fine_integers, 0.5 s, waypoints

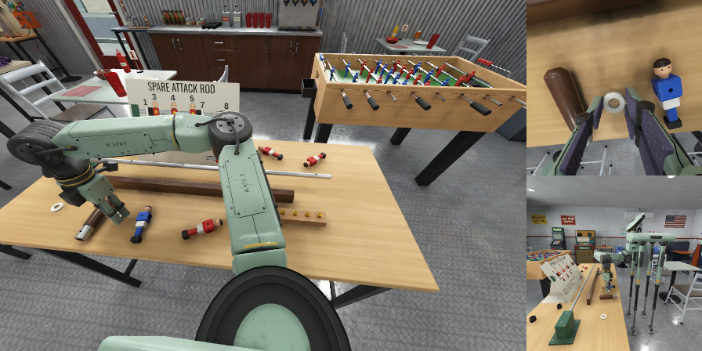R 455 472 39, -6 3 -100, -16 -99 -2, 31. Base. Camera 235 8 495, 67 7 -74, 10 -99 0
45466,47189,3865,-31036,2443,999,3071,0,0,0

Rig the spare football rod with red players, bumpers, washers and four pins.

49646,32375,13566,-27785,-2909,196,2487,-9,13,0
